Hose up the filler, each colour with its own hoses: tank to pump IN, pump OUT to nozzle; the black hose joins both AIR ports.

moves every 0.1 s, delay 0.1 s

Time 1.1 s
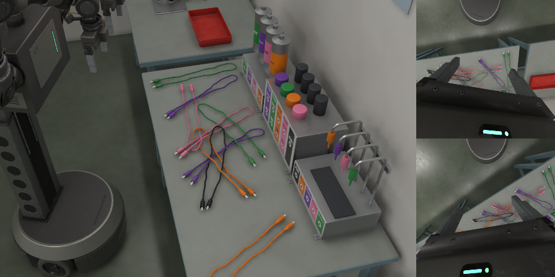C545 R406743590500600500515500599110e354660544 L411745652500600500515500599110e401677715

hold
B500500495
B500500483
B500500467
R499500498 L500500498 B500500452
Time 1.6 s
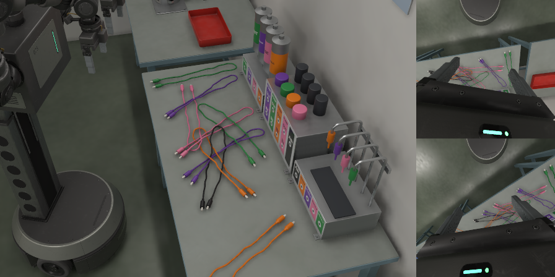C545 R404743587500600500518500598110e352660543 L411745649500600500518500598110e403677713

R499500497 B500500441
L499500497 B500500434
B500500433
B500500435
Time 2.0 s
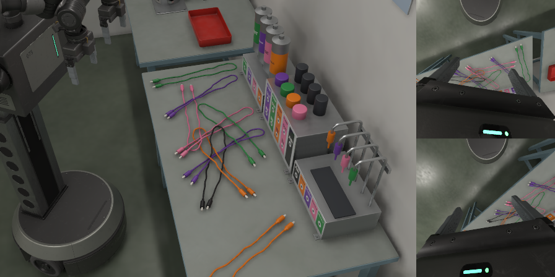C545 R394743569500600500538500592110e333660538 L414745628500600500538500592110e420677692

B500500441
B500500452
B500500466
B500500482
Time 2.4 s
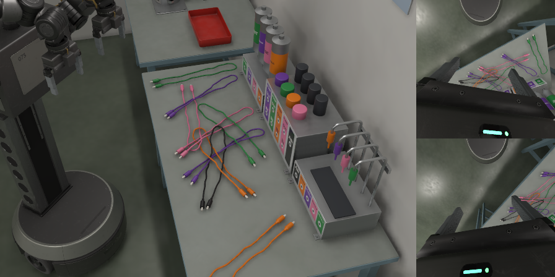C545 R384743559500600500551500586110e321660536 L412745614500600500551500586110e427677678

L501500502 B502500495
R501500502 B510500501
R502500501 L502500502 B520500501
B531500501
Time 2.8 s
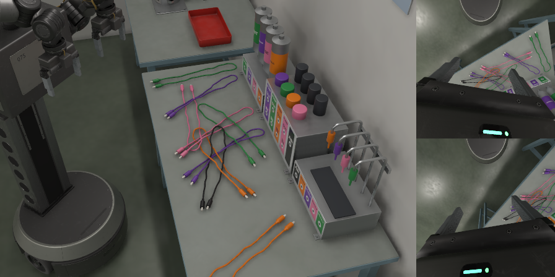C545 R385743557500600500553500585110e319660535 L414745612501600500553500585110e430677674

B540500500
B548500500
B555500500
B560500500
